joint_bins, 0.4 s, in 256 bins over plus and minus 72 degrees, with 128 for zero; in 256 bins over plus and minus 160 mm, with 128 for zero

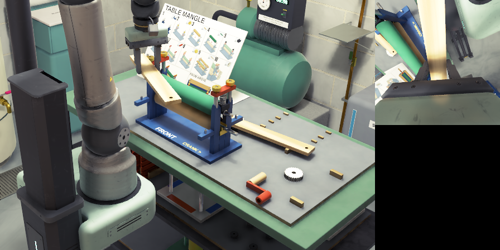R joints -16 -14 12 127 2 65 139, 300 144 260, 3 0 -100, -92 39 -3, 44. Torso joints 526. Base. Camera -645 -963 904, 62 61 -50, 71 -70 2

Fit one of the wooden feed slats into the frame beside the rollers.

127 149 128 136 122 99 105 78 128 128 128 128
